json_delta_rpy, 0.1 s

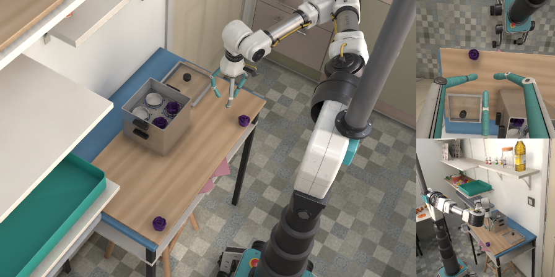R 375 -327 161, 1 0 -100, 58 82 1, 45, tips 0 -29 200, 25 14 199, -25 15 199. Base. Camera 53 949 1640, 17 -58 -79, -92 -38 8

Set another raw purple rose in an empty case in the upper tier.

{"arm": {"position": {"x": -11.5, "y": -6.6, "z": -17.2}, "rotation": {"roll": 0.0, "pitch": -0.1, "yaw": 1.8}}}
